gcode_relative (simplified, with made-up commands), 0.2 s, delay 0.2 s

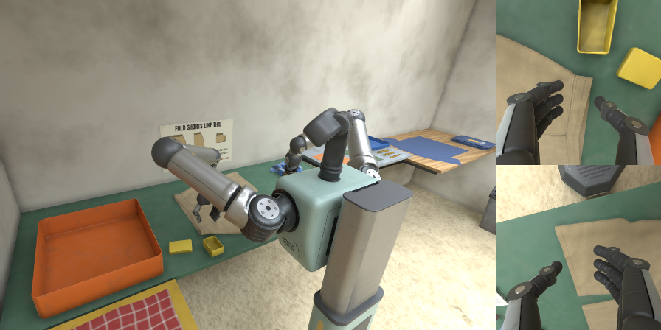R 426 -195 124, 7 -2 -100, 15 99 -1, 49, tips 0 -34 145, 23 32 147, 0 32 147, -23 32 147. L 515 199 88, 0 1 -100, 1 100 1, 48, tips 0 34 145, 23 -31 146, 0 -31 146, -23 -31 146. Base. Camera -414 632 830, 75 -52 -42, -54 -84 7

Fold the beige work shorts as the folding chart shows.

T1 G91 G1 X-7.3 Y-2.2 Z-16.4 A0.3 B0.8 C2.3 S48.4
T2 G91 G1 X-0.2 Y-0.4 Z-8.6 A0.0 B0.0 C0.0 S47.2
